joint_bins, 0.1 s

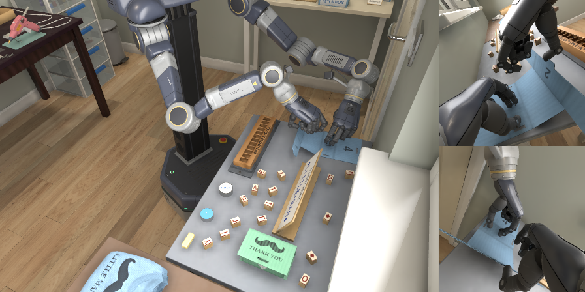R joints 12 57 -59 83 32 -76 27, 569 24 63, 5 2 -100, 90 44 5, 29, tips 18 17 107, 16 78 107, 6 43 74, -10 40 66, -21 39 60. L joints 17 59 -36 45 71 -81 -48, 615 101 18, -18 -18 -97, -50 86 -7, 22, tips 14 -28 124, 24 -65 125, 6 -66 125, -10 -40 66, -22 -39 59. Torso joints 457. Base. Camera 1027 -681 779, -58 44 -69, 64 76 -6

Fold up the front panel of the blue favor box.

123 135 132 119 132 129 125 75 128 128 128 128 128 128 128 128 128 128 128 128 128 128 128 128 128 128 128 128 128 128 65 128 128 128 128 128 128 128 128 128 128 128 128 128 128 128 128 128 128 128
